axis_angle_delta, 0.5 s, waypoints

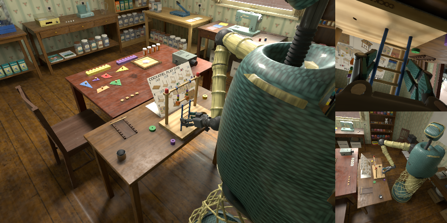R 551 -194 122, 91 1 -41, -1 100 0, 78. Base. Camera -87 604 977, 56 -55 -62, -70 -72 0

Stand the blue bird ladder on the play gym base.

position: 0.0 0.0 -1.8; rotation: -0.07 0.98 0.17 0.1; gripper: 6.9
base: 0.0 0.0 0.0
